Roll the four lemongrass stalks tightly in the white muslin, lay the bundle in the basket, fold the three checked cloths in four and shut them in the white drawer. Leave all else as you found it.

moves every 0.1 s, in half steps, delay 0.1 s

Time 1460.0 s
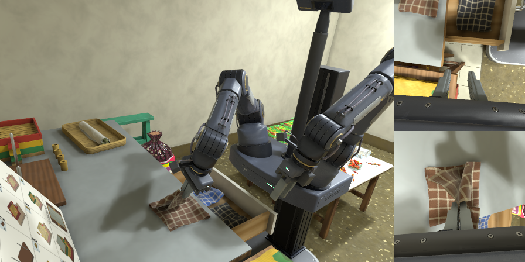C523 R498632430472592526446462575002e534552486 L566617414471595511579517559030e641520440

hold
hold
R498500504 L500500504
L499500506
R498500504
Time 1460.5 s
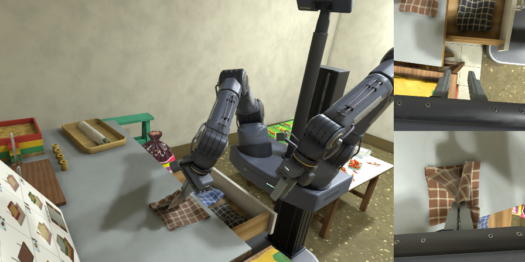C523 R498632430472592526446463575002e534552486 L566617414471595511579517559030e641520440

L500498504
hold
hold
R502504500506502505500
R504510498511502509500
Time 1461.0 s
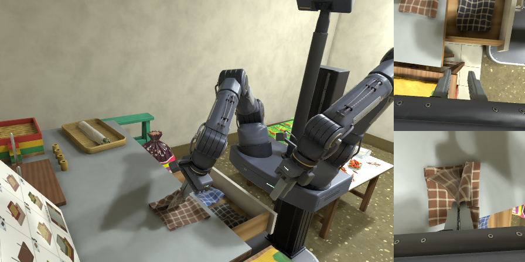C523 R498632430472592526446463575002e534552486 L566617414471595511579517559030e641520440

R509516495517502516500
R511520491518502520500
R509522493520502522500
R507522493522502522500
